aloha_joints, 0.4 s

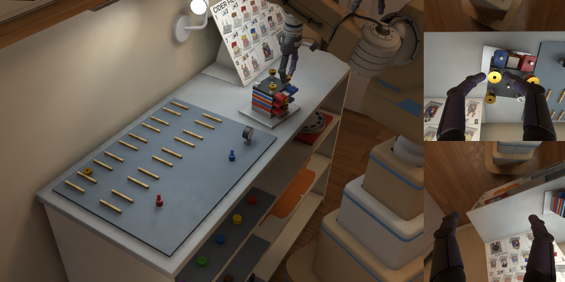R joints 132 10 -115 96 -69 38 84, 387 -134 267, 0 0 -100, 0 100 0, 126, tips 0 -74 146, 0 74 147. L joints 110 17 -114 99 -70 15 106, 396 171 133, 0 0 -100, -43 90 0, 30, tips 0 23 146, 0 -24 147. Torso joints 503. Base. Camera -542 1057 871, 66 -42 -62, -54 -84 0
[1.923, 0.302, -1.988, 1.727, -1.215, 0.260, 1.854, 0.24, 0.000, 0.023, 0.146, 0.000, -0.024, 0.147, 2.307, 0.174, -2.015, 1.668, -1.201, 0.669, 1.461, 1.00, 0.000, -0.074, 0.146, 0.000, 0.074, 0.147, 0.503, 0.000, 0.000, 0.000]

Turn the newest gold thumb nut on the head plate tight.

[1.921, 0.304, -1.984, 1.727, -1.217, 0.261, 1.942, 0.18, 0.000, 0.017, 0.146, 0.000, -0.018, 0.147, 2.307, 0.174, -2.015, 1.668, -1.201, 0.669, 1.460, 1.00, 0.000, -0.074, 0.146, 0.000, 0.074, 0.147, 0.503, 0.000, 0.000, 0.000]
